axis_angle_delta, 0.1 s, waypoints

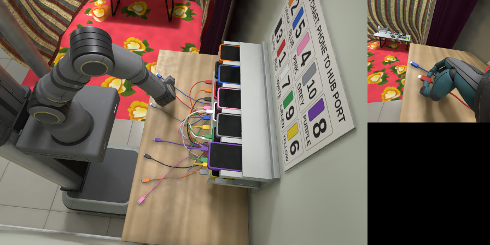R 341 262 22, -42 27 -87, 51 86 2, 3, tips 15 27 90, 16 48 91, 5 37 56. Base. Camera 459 -325 832, -1 46 -89, 99 10 4

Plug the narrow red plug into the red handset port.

position: 1.5 0.2 3.5; rotation: 0.21 0.00 -0.98 5.2; gripper: 0.0; thumb: 0.0 0.3 -0.1; index: 0.0 -0.3 -0.1; middle: 0.0 0.0 -0.1
base: 0.1 0.0 0.0
